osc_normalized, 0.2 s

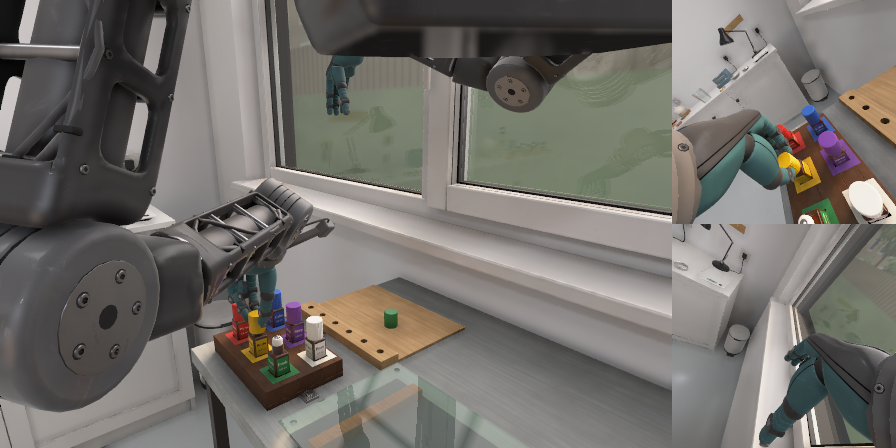R 672 -45 421, 0 0 -100, 100 1 0, 96, tips 15 -12 123, 21 106 124, 4 106 125, -13 107 122. L 338 200 101, 0 2 -100, -91 -42 -1, 18, tips 16 -30 124, 23 -63 125, 6 -63 125, -10 -43 56. Camera -325 234 432, 93 -25 -27, -26 -96 -3

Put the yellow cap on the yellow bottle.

[0.000, 0.000, 0.000, 0.000, 0.000, 0.000, -1.00, 0.000, 0.000, 0.000, 0.000, 0.000, 0.000, 0.000, 0.000, 0.000, 0.000, 0.000, 0.000, 0.004, -0.003, -0.003, 0.003, -0.004, -0.615, 0.96, 0.008, -0.043, -0.019, -0.003, 0.019, -0.012, 0.000, 0.017, -0.008, 0.000, 0.000, 0.000]
